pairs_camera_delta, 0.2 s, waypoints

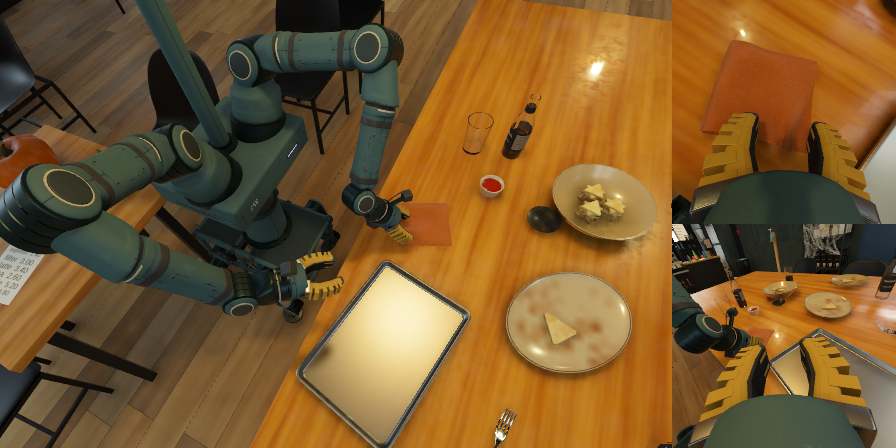R -7 103 775, 94 -17 30, 31 79 -53, 36. L 196 8 1034, 71 37 60, 1 85 -52, 52. Camera 941, -9 -53 -85

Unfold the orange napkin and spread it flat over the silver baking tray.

R: position x=+0 y=+0 z=+1 rotation rx=+0.3 ry=+0.8 rz=+0.3 grip=-1 | L: position x=+12 y=+10 z=+16 rotation rx=-0.1 ry=+0.1 rz=+0.2 grip=-1
